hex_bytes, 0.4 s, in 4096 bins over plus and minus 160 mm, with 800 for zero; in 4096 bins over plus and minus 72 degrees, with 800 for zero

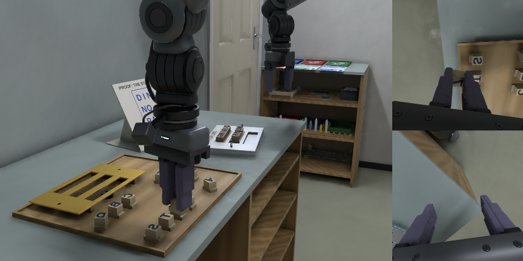R 286 269 1471, 0 100 0, 87 0 48, 74. L -32 295 627, -1 100 0, -78 -1 62, 20. Base. Camera 382, 0 28 96, 100 1 0

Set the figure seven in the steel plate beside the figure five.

8008008008008008003672E9A337FB7DC7FD777E4B800800800
